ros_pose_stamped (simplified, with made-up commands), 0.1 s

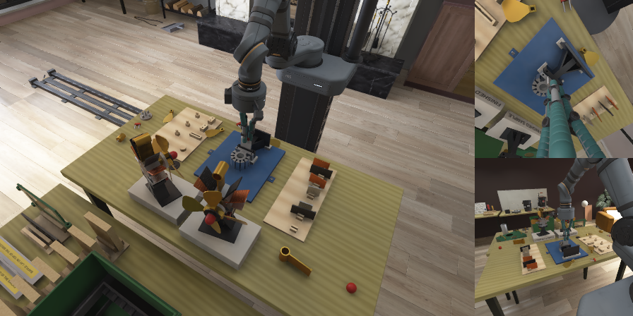R 561 8 106, 0 -1 -100, -100 -1 0, 9. Base. Camera 1176 342 745, -59 -35 -73, -52 85 1
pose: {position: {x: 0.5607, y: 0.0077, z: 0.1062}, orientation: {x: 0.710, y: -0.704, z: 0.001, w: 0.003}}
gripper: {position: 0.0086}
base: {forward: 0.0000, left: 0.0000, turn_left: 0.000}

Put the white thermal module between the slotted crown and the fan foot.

pose: {position: {x: 0.5616, y: 0.0073, z: 0.1002}, orientation: {x: 0.710, y: -0.704, z: 0.000, w: -0.001}}
gripper: {position: 0.0000}
